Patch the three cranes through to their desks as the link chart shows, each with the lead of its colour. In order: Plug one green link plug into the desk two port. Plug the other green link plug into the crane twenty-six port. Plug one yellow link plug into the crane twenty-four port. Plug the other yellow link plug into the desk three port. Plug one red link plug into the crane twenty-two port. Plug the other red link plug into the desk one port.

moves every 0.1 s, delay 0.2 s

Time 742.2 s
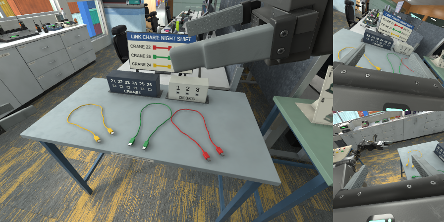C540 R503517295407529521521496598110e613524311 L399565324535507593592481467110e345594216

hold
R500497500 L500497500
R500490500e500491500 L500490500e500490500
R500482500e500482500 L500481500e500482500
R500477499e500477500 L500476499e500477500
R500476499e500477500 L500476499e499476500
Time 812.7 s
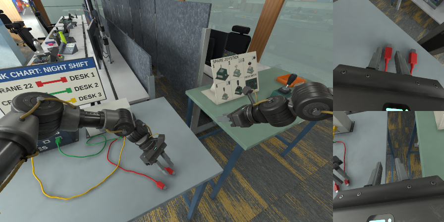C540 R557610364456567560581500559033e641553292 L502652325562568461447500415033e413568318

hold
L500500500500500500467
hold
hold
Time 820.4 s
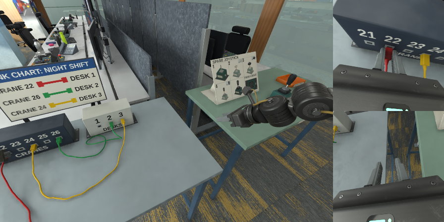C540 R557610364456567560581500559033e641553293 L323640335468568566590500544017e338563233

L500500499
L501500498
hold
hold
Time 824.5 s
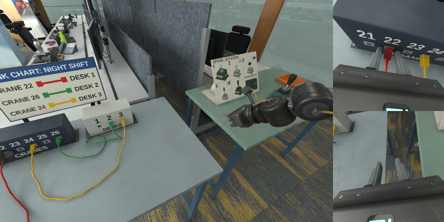C540 R557610364456567560581500559033e641553292 L324640334467567567590500544033e339563232

L500501499
L502500496
L503500493
L504499492
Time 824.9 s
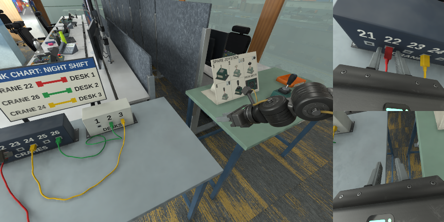C540 R557611364456567560581500559033e641553292 L324640334467567567590500544033e339563231

L504500493
L502500496
hold
hold
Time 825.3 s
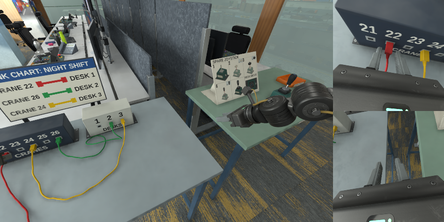C540 R557610364456567560581500559033e641553292 L325640331467567567590500544033e339563229

R500499500 L500499500
R500495500e500497500 L500495500e500493501
R500488500e500490500 L500489500e500486501
R501482500e500482500 L500481500e500480501
R501477499e500477500 L500476499e500477500
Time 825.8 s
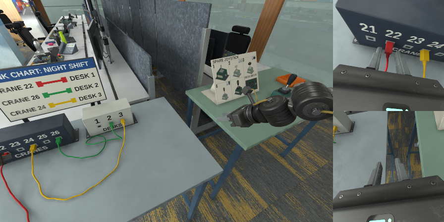C540 R557610364456567560581500559033e641553292 L325640330467567567590500544033e339563228

R500471499e500474500 L500471500e500476498
R500471500e500474500 L500471500e500477498
R500476500e500477500 L500477499e500478499
R500478500e500478501 L500478500e500477500
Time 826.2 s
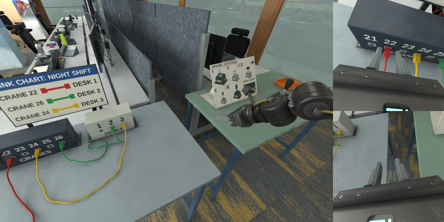C540 R557609364456567560581500559033e641553292 L325639331467567567590500544033e339563228

R500478500e500477500 L500477501e500477501
R500478500e500477501 L500477500e500477501
R500478499e500478501 L500479499e500478500
R500479500e500478501 L500480500e500477501
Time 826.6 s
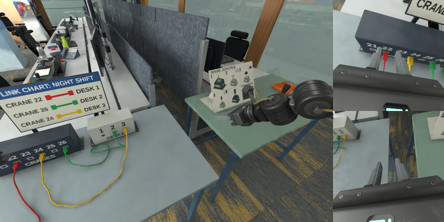C540 R557609364456567560581500559033e641552292 L325638331467567567590500544033e339563228

R500484500e500481501 L500485500e500478503
R500492500 L500492500
L500498500
hold
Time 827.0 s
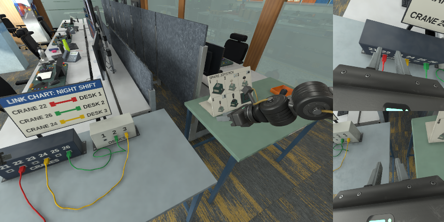C540 R557610364456567560581500559033e641553292 L325640331467567567590500544033e339563229

hold
hold
L504501496498499498500
R500500500 L509503490497498497500
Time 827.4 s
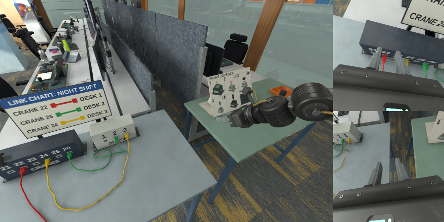C540 R557611364456567560581500559033e641554292 L325641330467567567590500544033e339563228

L516506482495496495500
L523510475492494492500
L527512471490493491500
L530513468489493490500
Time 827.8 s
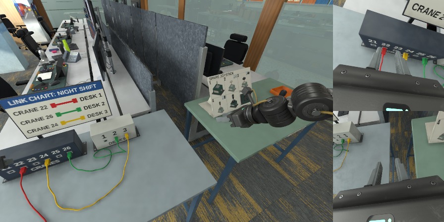C540 R557611364456567560581500559033e641554292 L332643323469574560587497549033e339563227

L531513467489492489500
L530513467489492489500
L531514467489492490500
L531514467489493490503
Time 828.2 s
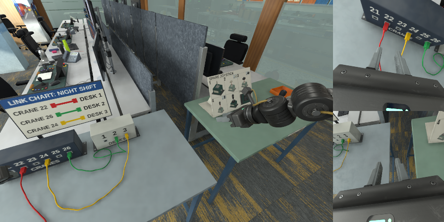C540 R557611364456567560581500559033e641554292 L343648312475585546581493558033e339563226

L532513466488492489500
L531513467488492489500
L532513467489492489500
L532512466489493489500
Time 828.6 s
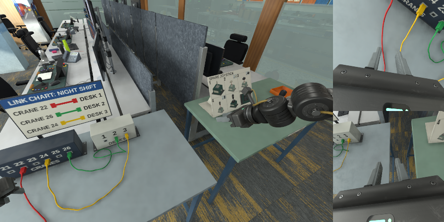C540 R557611364456567560581500559033e641554292 L357654298484594530573491568036e339563228

L532512466489493490500e500499509
L532512467489493490500
L532511468489492489500
L532512467488492489500
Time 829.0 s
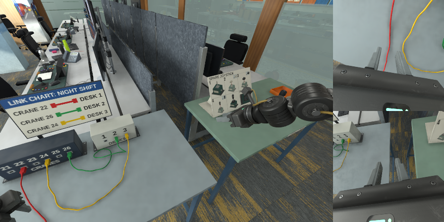C540 R557611364456567560581500559033e641554292 L370659284496599514564492577036e339563231

L532511468489493489500
L532511467489493489500
L533510467489492489500
L532510467489492490500
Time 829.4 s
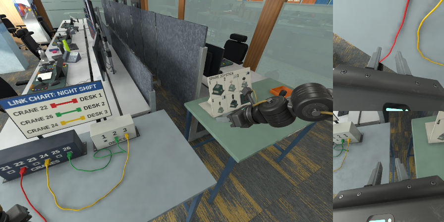C540 R557611364456567560581500559033e641554292 L384664270511599498553495584036e339564233

L532510468489493490500
L532509468490493489503
L532509468490492489500
L532510468490492489500e502514500
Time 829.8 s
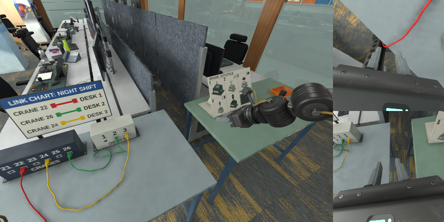C540 R557611364456567560581500559033e641554292 L398669256527595485543502590036e339567235

L532509469489493489500e502517501
L531509469490492490500e502515501
L529512469491491491500e502515500
L525516469491490491500e503517499
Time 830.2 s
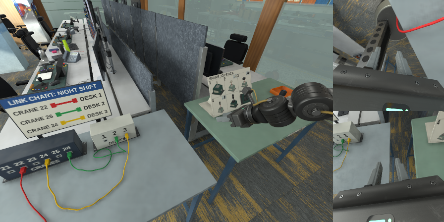C540 R557610364456567560581500559033e641553292 L412672243544586475534510594039e340572236

L517520471493489493500e502516494
L510525473495487496500
L502529477497487499500
L495530480499487501500e502513487
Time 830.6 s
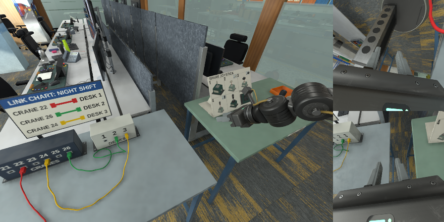C540 R557611364456567560581500559033e641553292 L422680230557578473520519596039e341579236

L492531482500486502500e502513485
L491531482500486503500e504516488
L491531483499487503500
L491530483499487502500
